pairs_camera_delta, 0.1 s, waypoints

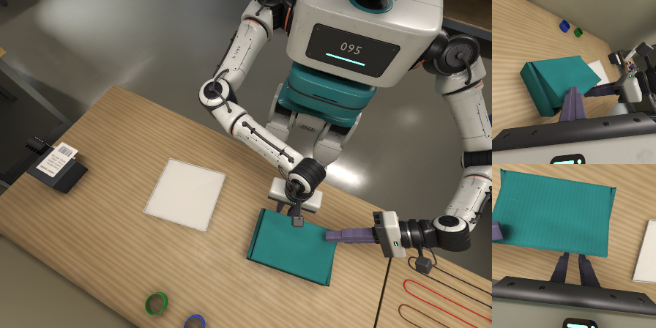R 120 149 728, -5 48 88, -95 -30 11, 24. L 235 202 644, -83 19 52, -47 -74 -49, 0. Base. Camera 809, 3 -42 -91

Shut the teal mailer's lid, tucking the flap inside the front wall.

R: position x=-1 y=-2 z=+0 rotation rx=-1.7 ry=-0.5 rz=+0.6 grip=+1 | L: position x=+2 y=+0 z=+13 rotation rx=+2.6 ry=+2.6 rz=-1.6 grip=+4 | base forward=+0 left=+0 turn_left=+0.0
